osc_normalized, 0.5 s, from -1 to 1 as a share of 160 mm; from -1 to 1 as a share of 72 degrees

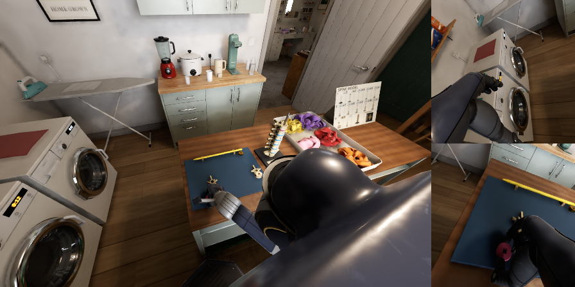R 347 -219 863, 17 23 -96, 81 -59 0, 16, tips 17 24 107, 18 68 108, 6 43 68, -9 40 60, -21 39 55. L 494 348 1274, 0 0 -100, -100 0 0, 96, tips 15 12 123, 21 -106 124, 4 -106 125, -13 -107 122, -28 -104 102. Base. Head -40 45. Camera 94 -52 1536, 54 -46 -70, -64 -76 0

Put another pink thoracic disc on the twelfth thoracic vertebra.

[-0.050, -0.392, 0.411, -0.001, 0.000, -0.142, 0.97, 0.000, 0.000, 0.000, 0.000, 0.000, 0.000, 0.000, 0.007, -0.011, -0.006, 0.006, -0.004, 0.000, 0.006, -0.003, 0.000, 0.000, 0.000, 0.000, 0.000, 0.000, -1.00, 0.000, 0.000, 0.000, 0.000, 0.000, 0.000, 0.000, 0.000, 0.000, 0.000, 0.000, 0.000, 0.000, 0.000, 0.000, 0.000, 0.000, 0.000, 0.000, 0.000]
